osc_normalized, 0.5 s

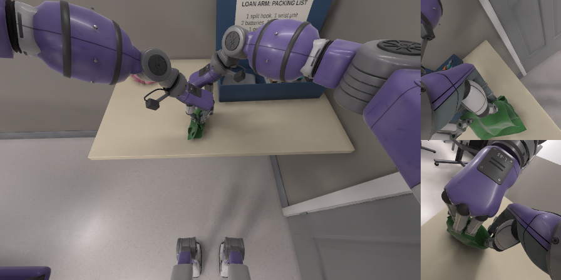R 554 30 863, 0 0 -100, -2 100 0, 2, tips 16 39 125, 21 57 125, 4 55 126, -13 50 122. L 475 28 864, 5 0 -100, -2 100 0, 4, tips 12 -28 125, 18 -47 124, 4 -47 126, -12 -47 122. Base. Head 0 60. Camera 157 0 1285, 50 0 -87, 0 -100 0

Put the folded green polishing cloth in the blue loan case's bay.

[0.021, -0.038, 0.194, 0.000, -0.003, -0.021, 1.00, 0.000, 0.000, 0.000, 0.000, 0.000, 0.000, 0.000, 0.000, 0.000, 0.000, 0.000, 0.000, 0.021, -0.040, 0.194, -0.001, -0.001, -0.011, 0.99, 0.000, 0.000, 0.000, 0.000, 0.000, 0.000, 0.000, 0.000, 0.000, 0.000, 0.000, 0.000, 0.000, 0.000, 0.000, 0.000, 0.000]
